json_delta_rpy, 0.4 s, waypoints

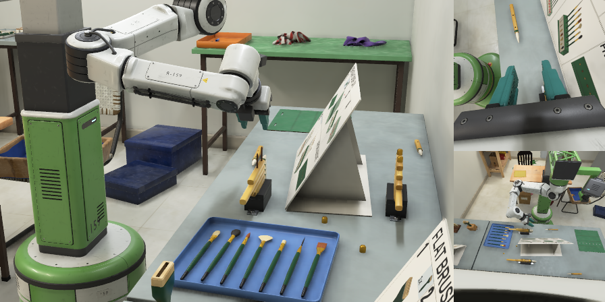R 513 -171 973, 1 69 -72, 100 -1 0, 40. Base. Camera 796 -1552 1373, -23 92 -32, 97 24 -1

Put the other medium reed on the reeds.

{"arm": {"position": {"x": -0.2, "y": 0.2, "z": 0.2}}, "base": {"forward": -22.3, "left": 95.0, "turn_left": -0.4}}
